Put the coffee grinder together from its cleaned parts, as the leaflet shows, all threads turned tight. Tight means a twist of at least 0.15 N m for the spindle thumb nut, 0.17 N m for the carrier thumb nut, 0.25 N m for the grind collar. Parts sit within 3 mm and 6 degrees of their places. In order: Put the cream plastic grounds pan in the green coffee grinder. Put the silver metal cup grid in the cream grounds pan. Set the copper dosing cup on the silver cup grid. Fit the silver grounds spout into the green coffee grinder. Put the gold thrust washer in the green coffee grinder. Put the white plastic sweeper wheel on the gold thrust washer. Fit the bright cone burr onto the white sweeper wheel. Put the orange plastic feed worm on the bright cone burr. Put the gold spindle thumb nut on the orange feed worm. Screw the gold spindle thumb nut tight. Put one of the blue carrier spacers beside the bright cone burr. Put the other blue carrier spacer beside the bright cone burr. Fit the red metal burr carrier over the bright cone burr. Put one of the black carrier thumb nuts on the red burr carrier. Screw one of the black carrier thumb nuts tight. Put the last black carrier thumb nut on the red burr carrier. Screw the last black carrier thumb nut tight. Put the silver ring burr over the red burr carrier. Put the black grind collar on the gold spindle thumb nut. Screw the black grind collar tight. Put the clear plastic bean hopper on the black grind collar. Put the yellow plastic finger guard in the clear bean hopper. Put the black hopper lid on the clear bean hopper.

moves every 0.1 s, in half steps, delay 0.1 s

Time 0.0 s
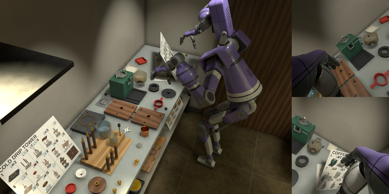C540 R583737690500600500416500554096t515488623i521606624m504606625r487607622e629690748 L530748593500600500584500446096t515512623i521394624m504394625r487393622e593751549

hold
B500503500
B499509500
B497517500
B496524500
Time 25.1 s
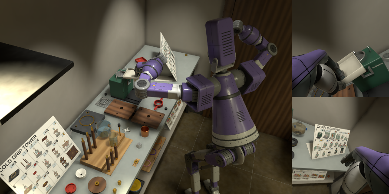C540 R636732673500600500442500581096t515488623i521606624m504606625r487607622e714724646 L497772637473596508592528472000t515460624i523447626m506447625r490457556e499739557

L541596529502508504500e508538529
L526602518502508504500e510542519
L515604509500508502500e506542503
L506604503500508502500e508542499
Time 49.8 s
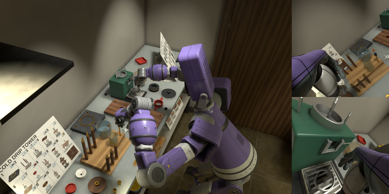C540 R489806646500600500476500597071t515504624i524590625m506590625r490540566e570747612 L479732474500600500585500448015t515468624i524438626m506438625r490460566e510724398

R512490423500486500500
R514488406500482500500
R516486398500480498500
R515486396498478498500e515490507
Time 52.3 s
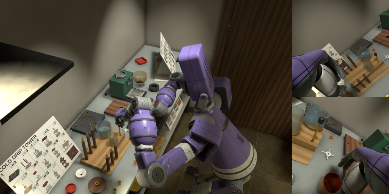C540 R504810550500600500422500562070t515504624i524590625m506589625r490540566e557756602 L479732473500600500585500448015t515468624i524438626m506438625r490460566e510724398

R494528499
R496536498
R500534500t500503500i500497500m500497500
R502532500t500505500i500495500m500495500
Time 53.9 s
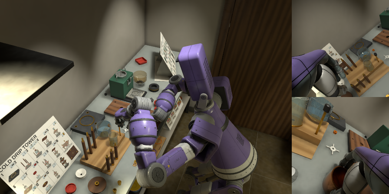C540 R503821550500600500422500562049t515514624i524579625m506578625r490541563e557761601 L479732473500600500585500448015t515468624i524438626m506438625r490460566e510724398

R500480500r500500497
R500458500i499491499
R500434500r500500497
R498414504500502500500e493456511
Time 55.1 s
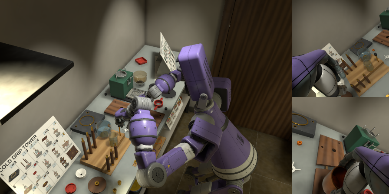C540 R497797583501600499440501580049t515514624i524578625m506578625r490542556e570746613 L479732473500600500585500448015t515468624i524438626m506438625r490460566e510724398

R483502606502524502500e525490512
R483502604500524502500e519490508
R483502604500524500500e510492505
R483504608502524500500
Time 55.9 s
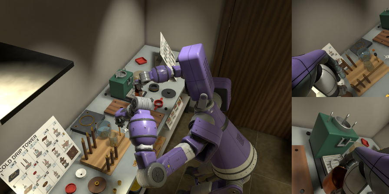C540 R490798629501600500473501596049t515514624i524578625m506578625r490542556e572745614 L479732473500600500585500448015t515468624i524438626m506438625r490460566e510724398

R483504604502524502500
R482506594502522502500
R482526570502514502500
R481544538502508502500
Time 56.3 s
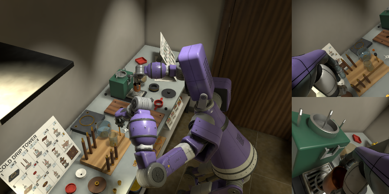C540 R487801649500600499488501599049t515514624i524578625m506578625r490542556e564745610 L479732473500600500585500448015t515468624i524438626m506438625r490460566e510724398

R483550517
R487544507
R492524501
hold
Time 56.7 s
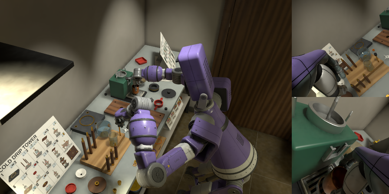C540 R484809652500600500490500599049t515514624i524578625m506578625r490542556e559750606 L479732473500600500585500448015t515468624i524438626m506438625r490460566e510724398

R498500498
hold
hold
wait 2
R500506498
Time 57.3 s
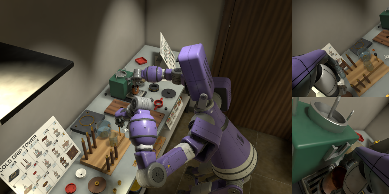C540 R484809652500600500489500599049t515514624i524578625m506578625r490542556e559750606 L479732473500600500585500448015t515468624i524438626m506438625r490460566e510724398

R500512496
R500516498
R500516500
R500516500t502515498r500501500
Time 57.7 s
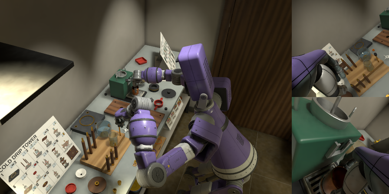C540 R484813652500600500489500599049t515514624i524578625m506578625r490542556e559751605 L479732473500600500585500448015t515468624i524438626m506438625r490460566e510724398

R500514500
R500508500
hold
hold
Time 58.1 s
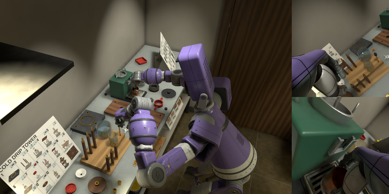C540 R484814652500600500489500599051t515512624i524578625m506578625r490543556e558752605 L479732473500600500585500448015t515468624i524438626m506438625r490460566e510724398

Rt500508500i500496500m500496500
Rt500499500i500499500m500499500
Ri500501500m500501500
Rt500499500i500502500m500502500
Rt500499500i500503500m500503500
Rt500498500i500503500m500503500
Rt500496500i500504500m500504500
Rt500497500r500499501
Rt500499500r500498505
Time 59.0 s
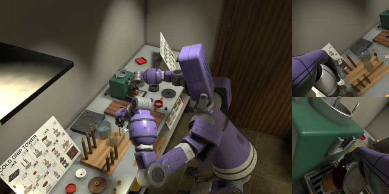C540 R484815652500600500489500599060t515508624i524583625m506583625r490543556e558752605 L479732473500600500585500448015t515468624i524438626m506438625r490460566e510724398

Rm500501500r500499505
R500490500r500499505
R502470500r500499505
R506450498r500499505e513470517
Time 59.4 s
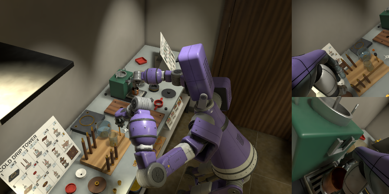C540 R484812652500600500489500599060t515509624i524584625m506584625r490541562e559751606 L479732473500600500585500448015t515468624i524438626m506438625r490460566e510724398

R510442495
R512444495
R510456495
R508470497
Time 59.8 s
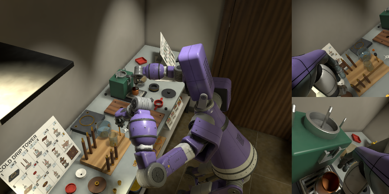C540 R486800650500600501489499599060t515509624i524584625m506584625r490541566e563745609 L479732473500600500585500448015t515468624i524438626m506438625r490460566e510724398

hold
hold
hold
hold
hold
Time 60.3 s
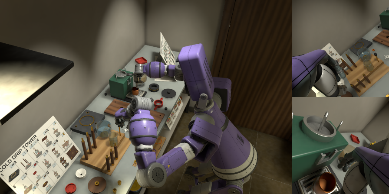C540 R487799650500600500489500599060t515509624i524584625m506584625r490541566e564744610 L479732473500600500585500448015t515468624i524438626m506438625r490460566e510724398

R498500500
hold
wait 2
R511482483500490500500 L491518483498498502500t500506500i500494500m500494500
R523464466500480500500 L481538463496496502500t500512500i500488500m500488500
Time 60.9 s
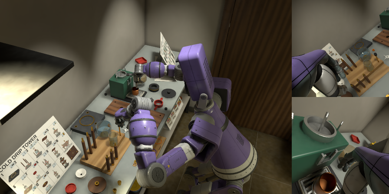C540 R486798650500600500489500599060t515509624i524584625m506584625r490541566e566744611 L479732473500600500585500448015t515469624i524438626m506438625r490460566e511725397

R534446451500474500500 L475554446494494502500t500513500i500488500m500487500
R539436443498468500500 L469566436490492505500i500492500
R543432436498464498500 L464572433491492507500
R543430436498464498500 L462572433490492505500
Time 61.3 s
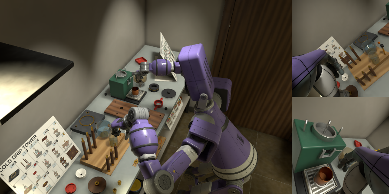C540 R494786639499600500468499595060t515509624i524584625m506584625r490541566e580739617 L472745461497600494588499452041t515481624i524425626m506425625r490460566e521730388

R541430436498464498500e559470515 L464570433490492505500
R543430434498462498500e555468511 L464572431490492505500
R545430434500464498500 L466568435492492505500
R543430436500464498500 L469562442492492505500
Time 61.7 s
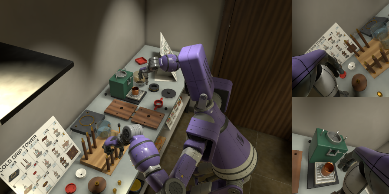C540 R503771625500600501443499582060t515509624i524584625m506584625r490541566e592734620 L464761446495599487590499457042t515482624i524425626m506424625r490460566e532733382

R543430436498464498500 L476550454492494505500
R543430436498464498500 L483534467
R543430436498462498500 L491516485498498502500
R543428434498462500500
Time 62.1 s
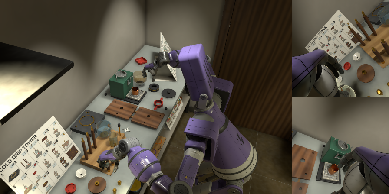C540 R512756611500600501423499564060t515509624i524584625m506584625r490541566e600730620 L459770437493598483592500461043t515482624i524425626m506424625r490460566e536733380

R543430434498464500500
R543430436498464498500
R541434438500464498500e512474497 L500500500
R538440445500468498500
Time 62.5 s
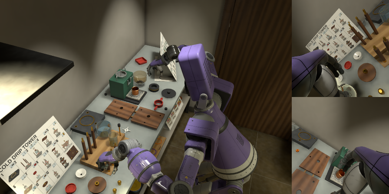C540 R521741597500600500409499541060t515509624i524584625m506584625r490541566e604725620 L459770437493598483592500461043t515482624i524425626m506424625r490460566e535732380

R528452455498476498500
R519466468498482498500
R511482483 L500500500
R504494496500496500500
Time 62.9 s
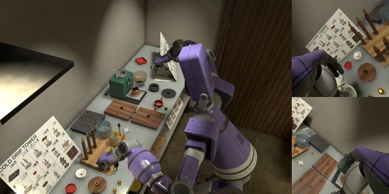C540 R527732588500600500403500526060t515509624i524584625m506584625r490541566e603723619 L459771437493598483592500461043t515482624i524425626m506424625r490460566e536732380

R500500500
hold
R500498500 L500498500
R500486500e488502501 L500488500e502484500
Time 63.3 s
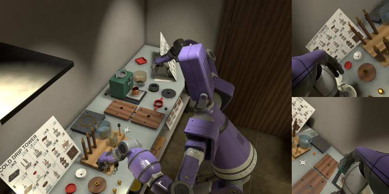C540 R527731588500600500403500525060t515509624i524584625m506584625r490541566e603723619 L459770436493598483592500461043t515482624i524425626m506424625r490460566e536732380

R500468500e476500502 L500470500e504460500
R502456500500500502500e468494501 L500454500500500502500e504444500
R502450500e470484498 L500448500e504440500
R500450500e473478494 L500450500e502440500
